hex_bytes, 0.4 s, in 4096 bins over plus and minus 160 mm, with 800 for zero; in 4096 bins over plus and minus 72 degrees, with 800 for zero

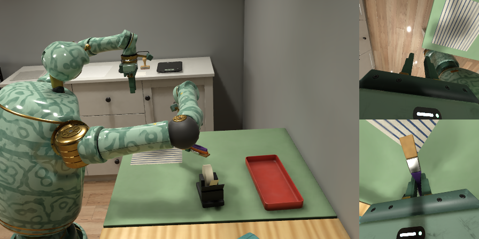R 1 656 1214, 1 100 -1, 67 0 75, 11. L -230 529 1528, 0 100 0, 0 0 -100, 27. Base. Camera 738, -2 41 91, 100 5 0

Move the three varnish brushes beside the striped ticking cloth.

D007F97EF7F8800585FFF800800800800800800C13800800800
